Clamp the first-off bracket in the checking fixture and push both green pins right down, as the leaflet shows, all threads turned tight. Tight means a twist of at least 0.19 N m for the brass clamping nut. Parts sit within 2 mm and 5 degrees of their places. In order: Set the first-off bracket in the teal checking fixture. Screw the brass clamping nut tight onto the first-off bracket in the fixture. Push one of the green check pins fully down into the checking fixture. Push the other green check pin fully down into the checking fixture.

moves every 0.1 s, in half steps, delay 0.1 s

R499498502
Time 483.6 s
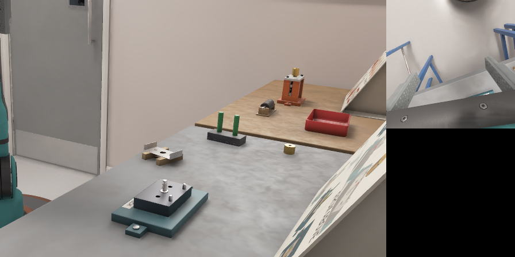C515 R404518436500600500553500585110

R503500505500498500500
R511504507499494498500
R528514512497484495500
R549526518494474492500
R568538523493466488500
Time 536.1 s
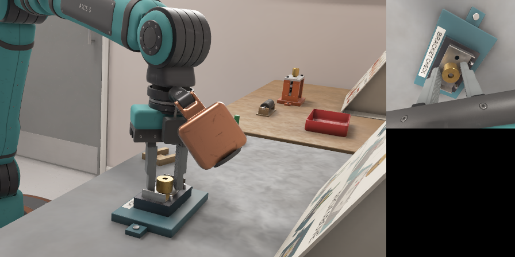C515 R491570407499600500592500539033

R499496502501358498500
R499498502501358498500
R499498502500356500500
R499496502500356500500
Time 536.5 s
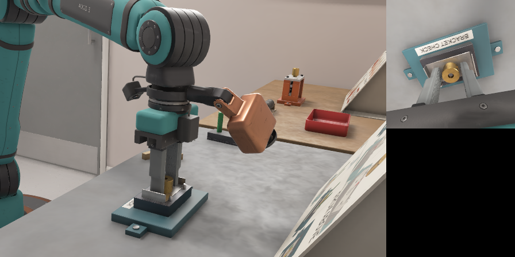C515 R491570407500600500537500593033

R499496502500356500500
R499496502500358500500
R499498502500358500500
R499498502500358500500
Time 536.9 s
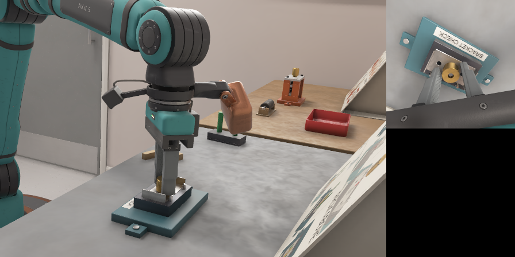C515 R491570407500600500458500591033

R499498502499358502500
R499496504499356502500
R499496504499356502500
R499496502501358502500
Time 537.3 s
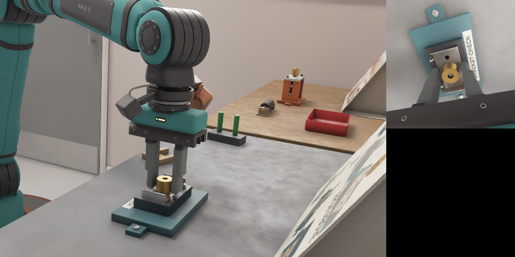C515 R491570407500600500405500532033

R498498501501372502500
R499498502499392502500
R499498502500426500500
R499496504500460500500
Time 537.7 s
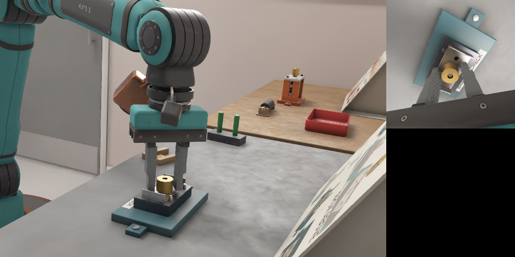C515 R491570407500600500407500464033

R499496502500484500500
R499498502500496500467
hold
hold
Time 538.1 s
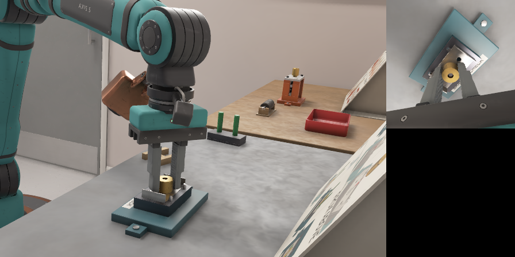C515 R492570407500600500412500453025

hold
R498498501500502500500
R498498501500522500500
R498498501500550500500
R498498501500584500500
R498498501500614500500
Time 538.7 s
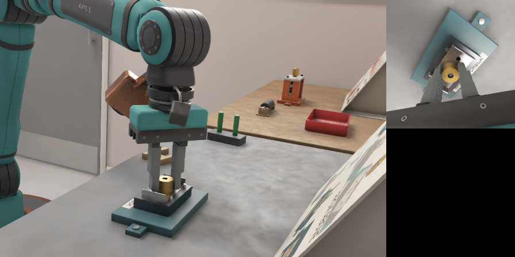C515 R492570407500600500408500462025

R498498501500632500500
R499498502500640500500
R499498502500642500500
R499498502500644500500
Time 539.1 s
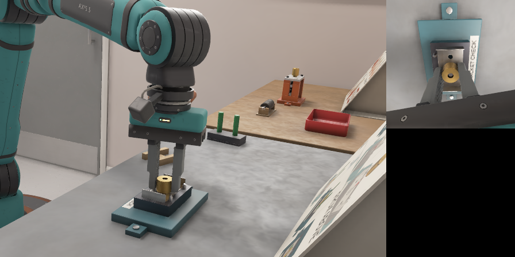C515 R492570407500600500404500528025

R498498501500644500500
R498498501500644500500
R498498501500644500500
R498498501500642500500
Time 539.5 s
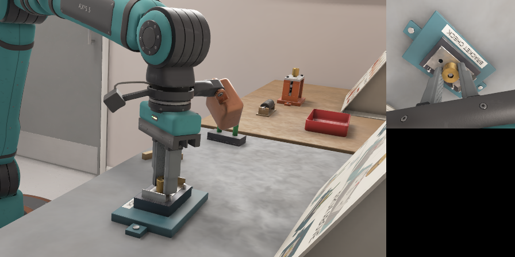C515 R492570407500600500454500589025

R499498502500642500500
R499498502500642500500
R499498502500644500500
R499498502500644500500
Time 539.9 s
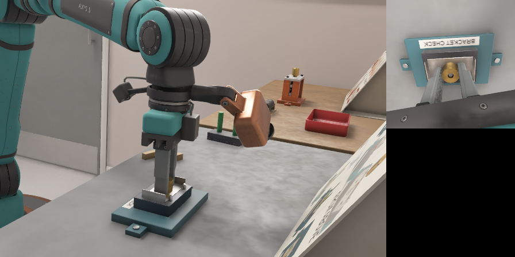C515 R492570407500600500532500595025

R498498501500644500500
R498498501500642500500
R498498501500642500500
R498498501500642500500
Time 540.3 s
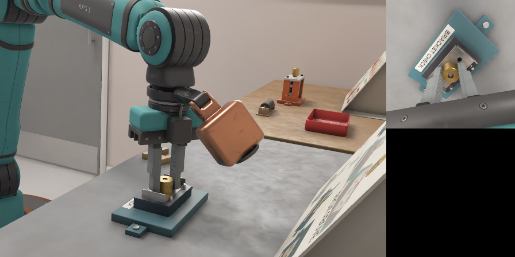C515 R492570407500600500591500542025

R498498501500644500500
R498498501500644500500
R498498501500644500500
R498498501500642500500
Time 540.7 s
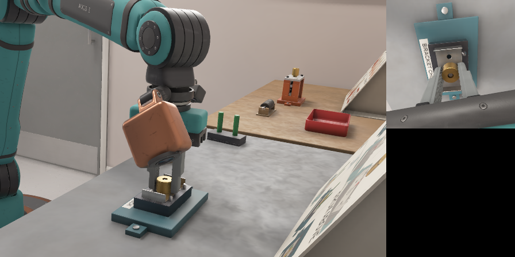C515 R492570407500600500594500465025

R499498502500620500500
R499496502500460500500
hold
hold
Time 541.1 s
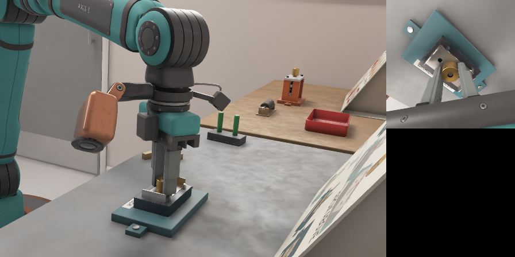C515 R491570407500600500555500416025

hold
hold
R499496502498520499500
R499496504498544499500
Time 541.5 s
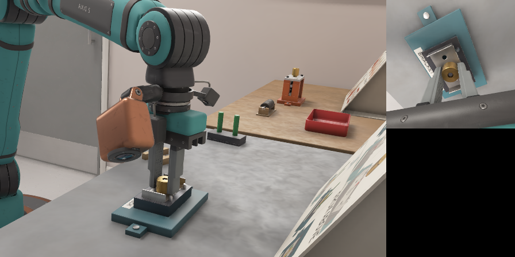C515 R491570407500600500583500444025

R499496504500564500500
R499496504500570500500
R499496502500566500500
R499496502500556500500
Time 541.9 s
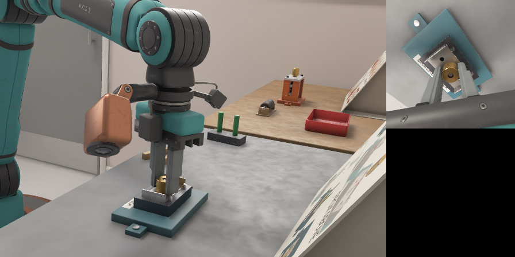C515 R491570407500600500565500424026

R499498502500536500500
hold
R499498502500508500500
hold
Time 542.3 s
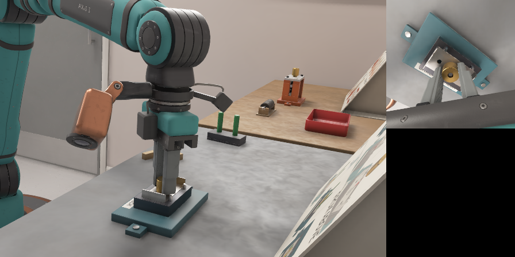C515 R491570407500600500546500411025

hold
hold
R499498502500504500511
hold
hold
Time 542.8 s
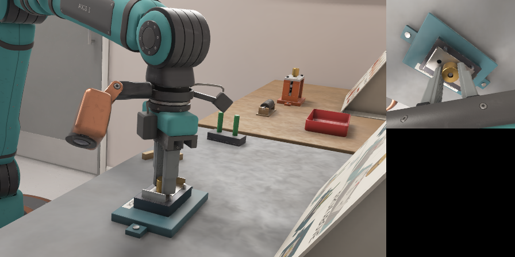C515 R491570407500600500545500411025

hold
hold
hold
R499484502
R501470504498498499500
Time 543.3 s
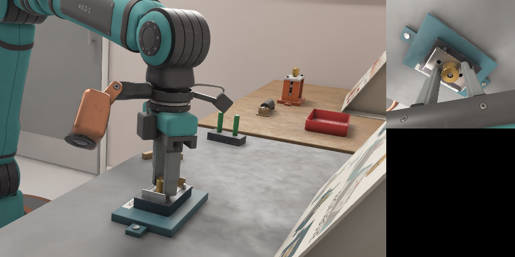C515 R491570407500600500543500410036

R501456513498492499500
R503450526498486501500
R507456541497476503500
R511466557496466507500
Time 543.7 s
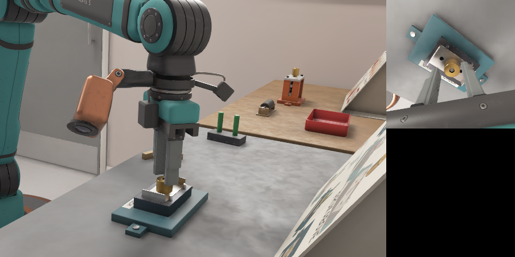C515 R492565408500600500546500411036

R512478570493458509500
R514484578493454509500
R515490581493452509500
R516490583492450506495
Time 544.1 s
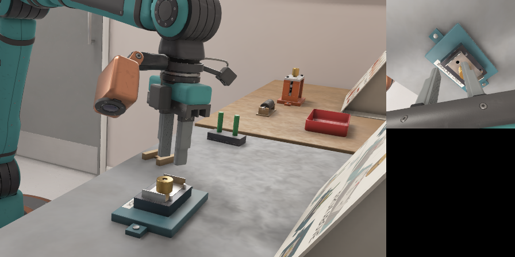C515 R494561418496600496564500423036

R516492583492450506500
R515492581490450506500
R517492581490450506500
R517492581490450506500
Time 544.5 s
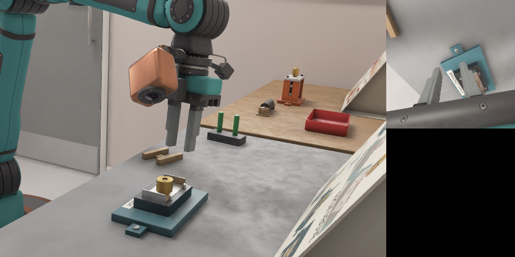C515 R496560431494599491583500444031

R517492581491448504500
R517492581491448504500
R517494580489450501500
R517492580489450501500
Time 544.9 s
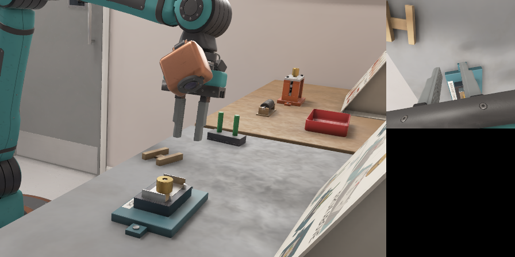C515 R500559444495598483595500470031

R519494580490450499500
R517492580490450499500
R518492578490450499500
R517492580490450499500
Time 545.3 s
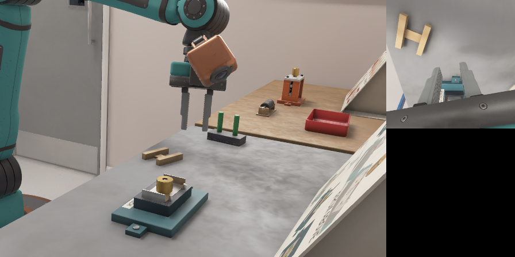C515 R503559457500597476600500498031

R518492578490450497500
R518492578490450497500
R518490578491450495500
R518490578491450495500
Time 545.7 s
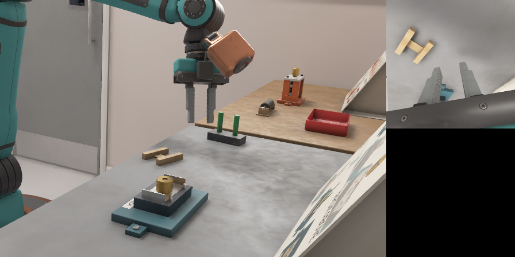C515 R506558469508596472597500526031

R518490578491450493500
R519492576491450493500
R519490576492450492500
R517490575492450492500
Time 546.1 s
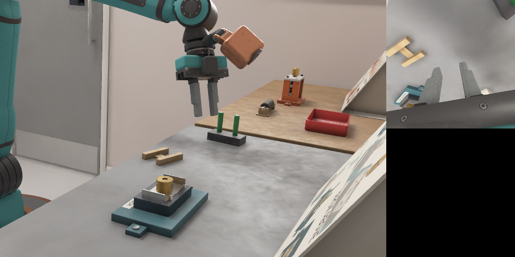C515 R509556481518594470586500552031

R517490573492450492500
R517490573492448490500
R517492573494448490500
R517494573494450490500
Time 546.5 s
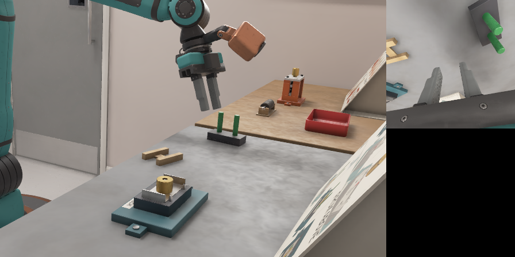C515 R513555493530591472567500574031

R516498571496450491500
R517502567497450489500
R516504562499454489500
R514504554498460491500
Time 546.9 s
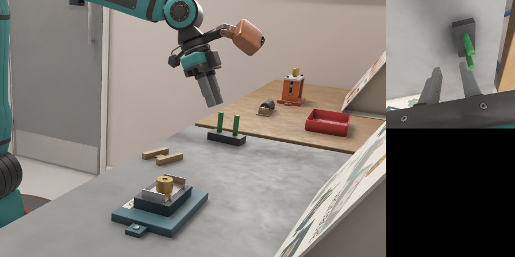C515 R516555505542589480544500590031

R510504540500470494500
R507506527499480496500
hold
hold
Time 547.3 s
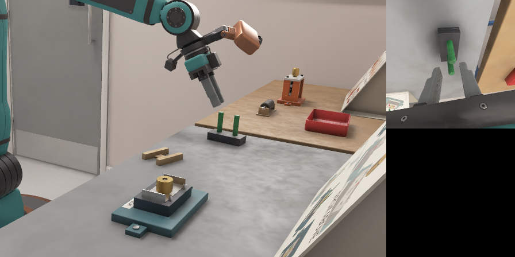C515 R518556512548587488526499597031

R499498504501498498500
R498496501
hold
hold
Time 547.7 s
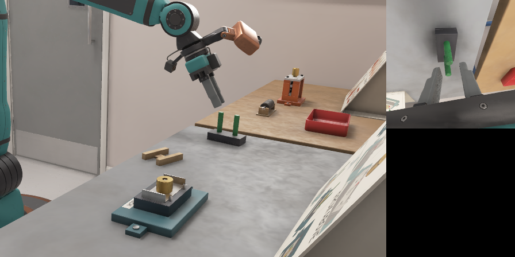C515 R519557513549586489524499597031

R500506500
R502514499
R507528498
R509538496
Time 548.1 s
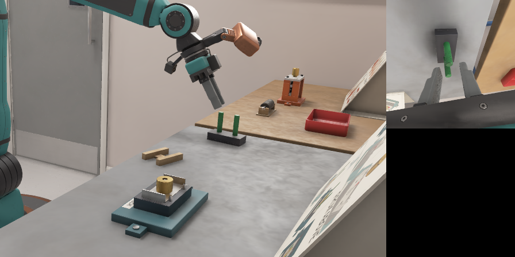C515 R519558513549586489524499597031

R509542496
R509538496
R507528498
R503518497
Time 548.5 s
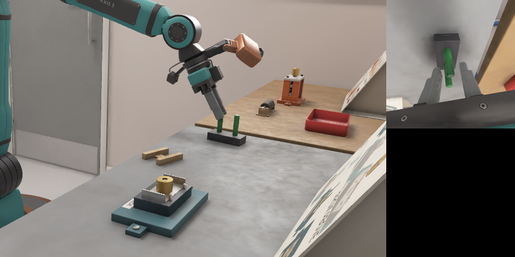C515 R521565513549586489524499597031

R501508498
hold
hold
R498498499500500500469
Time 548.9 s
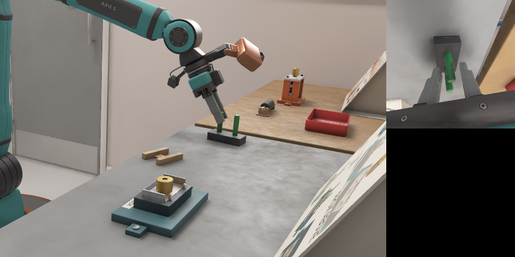C515 R521567512549586489524499597031

hold
hold
hold
R498494501
R498488501
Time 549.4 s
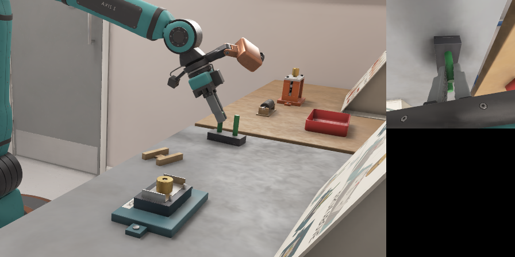C515 R521567512549586489524499597012

R498476501
R498464499
R498458499
R498462499
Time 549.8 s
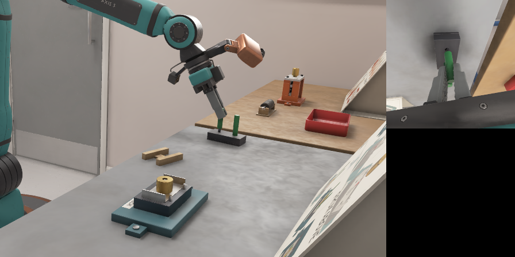C515 R521563512549586489524499597012

R498472499
hold
hold
hold
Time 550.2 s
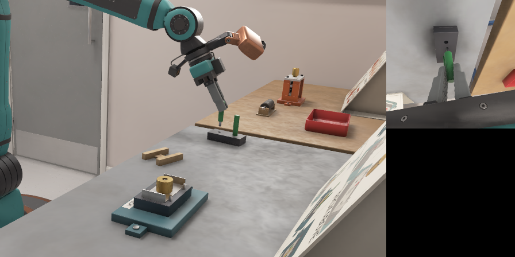C515 R521559512549586489524499597012

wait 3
R496498499
hold
hold
R494494486500502500500
R487490472500504500500
R475488439500508500500
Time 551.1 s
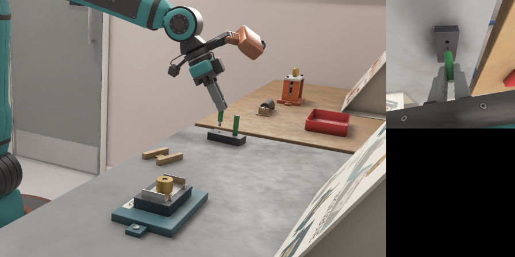C515 R521559511549586488524499597012

R466486414500512500500
R457492386500518500500
R449500370499520502500
R445508360499522502500
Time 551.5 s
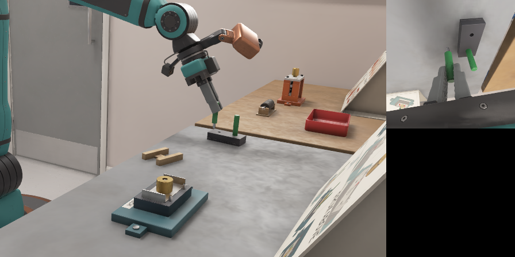C515 R516558497548586486531499595012

R444514358499522502500
R444516358499522502500
R442518357499522502500
R441516359499522502500
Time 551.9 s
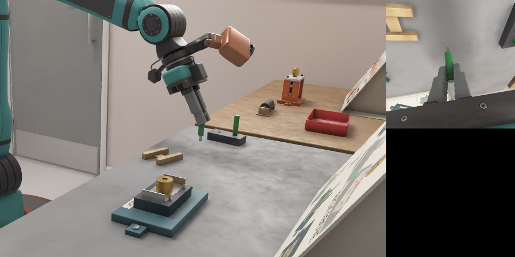C515 R507560475546587481542498591012

R439514359499524502500
R439506359498524501500
R439496359498524501500
R441482361498522501500
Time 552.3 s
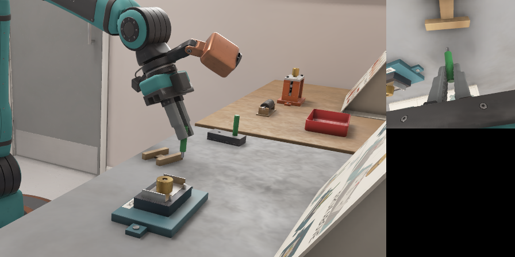C515 R498562452542587475553498585012

R443470362499522502500
R447462363499520502500
R449460361498518501500
R462470361498518499500
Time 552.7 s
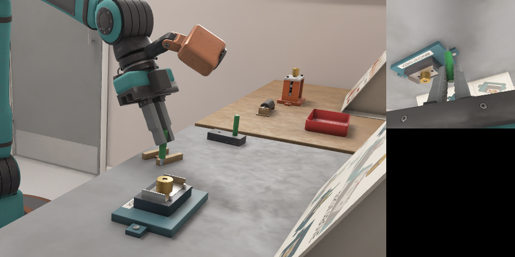C515 R489558430539588471562498578012

R476482363496518499500
R501498378496516499500
R522510398496514499500
R534514430497510497500
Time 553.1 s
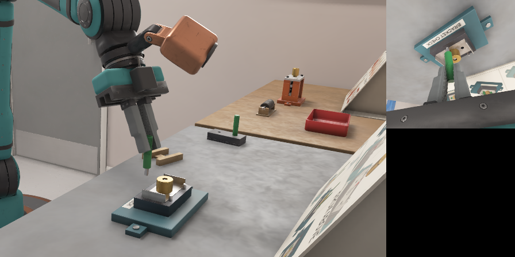C515 R485556408536587467569499572012

R531512457
R520504481
R510500494498502499500
hold
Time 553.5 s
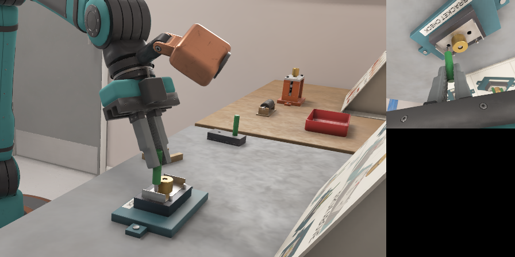C515 R490558401536586465572499570012

hold
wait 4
R501496504
hold
hold
